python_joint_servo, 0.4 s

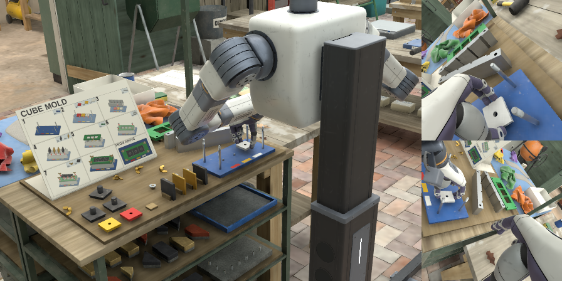R joints -14 48 26 121 76 -83 -31, 396 -377 204, 0 0 -100, 74 67 0, 96, tips 15 -11 123, 23 106 124, 6 106 125, -10 40 66, -21 39 59. L joints 45 -3 -91 90 8 -94 93, 412 -142 56, 1 0 -100, -100 -4 -1, 44, tips 15 -16 125, 24 -75 125, 6 -75 125, -10 -43 56, -22 -42 51. Torso joints 817. Base. Camera -837 1092 861, 69 -59 -41, -67 -75 -4
right.servo_j([-0.249, 0.837, 0.449, 2.105, 1.324, -1.444, -0.542])
right.gripper.move(0.096)
right.move_thumb(0.015, -0.011, 0.123)
right.move_index(0.023, 0.106, 0.124)
right.move_middle(0.006, 0.106, 0.125)
right.move_ring(-0.010, 0.040, 0.066)
right.move_little(-0.021, 0.039, 0.059)
left.servo_j([0.787, -0.048, -1.594, 1.576, 0.138, -1.646, 1.627])
left.gripper.move(0.044)
left.move_thumb(0.015, -0.016, 0.125)
left.move_index(0.024, -0.075, 0.125)
left.move_middle(0.006, -0.075, 0.125)
left.move_ring(-0.010, -0.043, 0.056)
left.move_little(-0.022, -0.042, 0.051)
torso.move(0.817)
base.move(0.000, 0.000, 0.000)

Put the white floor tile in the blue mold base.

right.move_thumb(0.015, -0.012, 0.123)
right.move_middle(0.006, 0.105, 0.125)
left.servo_j([0.785, -0.053, -1.587, 1.563, 0.148, -1.636, 1.621])
left.gripper.move(0.029)
left.move_thumb(0.015, -0.026, 0.124)
left.move_index(0.023, -0.070, 0.125)
left.move_middle(0.006, -0.071, 0.124)
left.move_little(-0.021, -0.042, 0.051)
